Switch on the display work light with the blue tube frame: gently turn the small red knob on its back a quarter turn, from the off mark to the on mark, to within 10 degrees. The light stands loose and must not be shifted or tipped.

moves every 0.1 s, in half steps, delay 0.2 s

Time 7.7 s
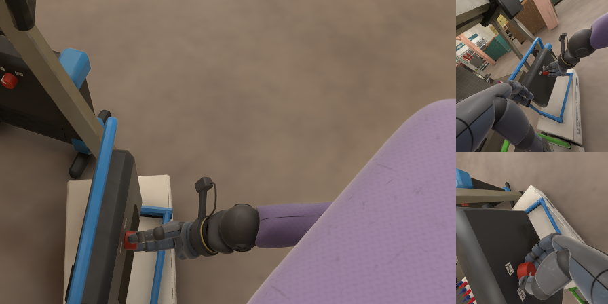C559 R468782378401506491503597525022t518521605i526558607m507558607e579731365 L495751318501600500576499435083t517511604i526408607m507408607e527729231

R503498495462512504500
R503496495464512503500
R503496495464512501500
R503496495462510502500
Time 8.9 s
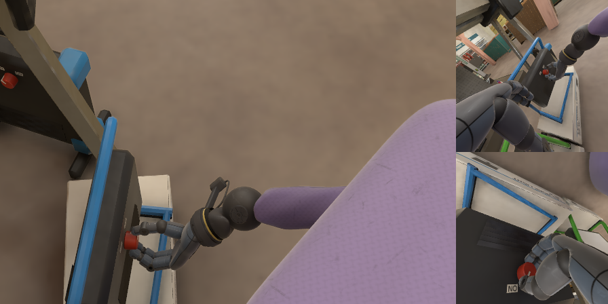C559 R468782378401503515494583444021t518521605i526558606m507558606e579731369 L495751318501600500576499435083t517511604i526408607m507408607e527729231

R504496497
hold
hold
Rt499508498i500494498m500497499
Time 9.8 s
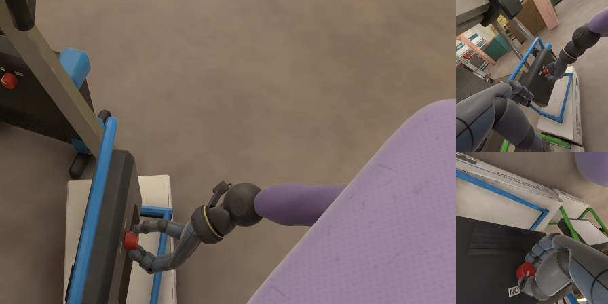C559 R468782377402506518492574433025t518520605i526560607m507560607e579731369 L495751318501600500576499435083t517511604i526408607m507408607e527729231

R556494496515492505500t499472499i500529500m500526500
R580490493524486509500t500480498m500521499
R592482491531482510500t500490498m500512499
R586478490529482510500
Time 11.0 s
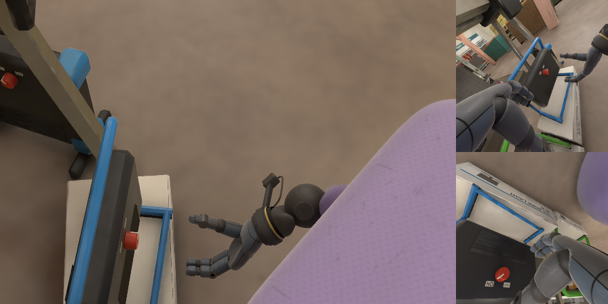C559 R492778375400496503495588453083t517489604i526592607m507592607e605733371 L495751318501600500576499434083t517511604i526408607m507408607e527729231

hold
hold
hold
hold
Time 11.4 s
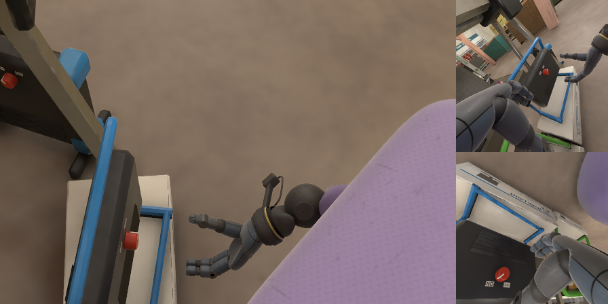C559 R492778375400496503495588453083t517489604i526592607m507592607e605733371 L495751318501600500576499434083t517511604i526408607m507408607e527729231

done
